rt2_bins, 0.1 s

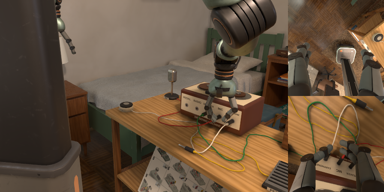R 326 -455 95, 1 -1 -100, 22 98 0, 16, tips 0 -16 144, 12 17 147, -12 17 146. L 584 253 276, 0 0 -100, 0 -100 0, 126, tips 0 75 145, 12 -74 147, -12 -74 147. Base. Camera -523 -309 476, 93 14 -34, 14 -99 -1

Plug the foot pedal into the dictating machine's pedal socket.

0 120 136 127 128 128 158 214 128 128 128 128 128 128 128 128 128 128 128 128 128 128 128 0 128 128 128 128 128 128 128 128 128 128 128 128
